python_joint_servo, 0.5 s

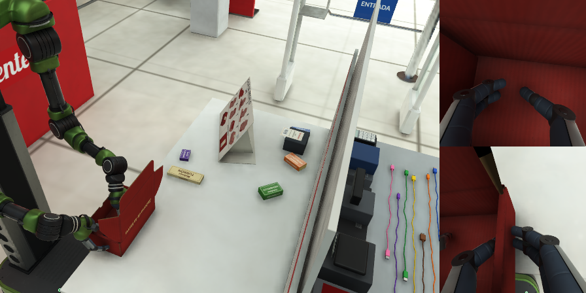R joints 0 -10 100 54 -69 62, 515 -119 45, 57 15 -81, 10 -99 -11, 5, tips 0 -17 143, 12 5 145, -12 5 145. L joints -17 -3 95 30 -64 95, 517 63 21, 38 10 -92, 6 -99 -8, 26, tips 0 20 144, 12 -19 145, -12 -27 145. Torso joints 686. Base. Camera 1170 -736 1261, -26 72 -65, 92 38 6
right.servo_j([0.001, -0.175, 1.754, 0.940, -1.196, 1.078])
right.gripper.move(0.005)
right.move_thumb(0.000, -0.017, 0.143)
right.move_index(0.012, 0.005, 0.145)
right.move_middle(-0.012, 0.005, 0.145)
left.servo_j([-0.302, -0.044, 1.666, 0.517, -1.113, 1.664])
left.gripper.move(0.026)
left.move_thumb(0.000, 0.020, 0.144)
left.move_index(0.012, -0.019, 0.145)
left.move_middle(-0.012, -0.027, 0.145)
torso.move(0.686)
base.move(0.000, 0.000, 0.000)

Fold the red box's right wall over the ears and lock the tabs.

right.servo_j([-0.183, -0.230, 1.726, 0.700, -0.831, 1.175])
right.gripper.move(0.000)
right.move_thumb(0.000, -0.015, 0.143)
right.move_index(0.012, -0.004, 0.141)
right.move_middle(-0.012, -0.003, 0.141)
left.servo_j([-0.296, -0.045, 1.636, 0.534, -1.094, 1.646])
left.gripper.move(0.029)
left.move_thumb(0.000, 0.023, 0.145)
left.move_index(0.012, -0.023, 0.146)
left.move_middle(-0.012, -0.024, 0.146)
torso.move(0.685)
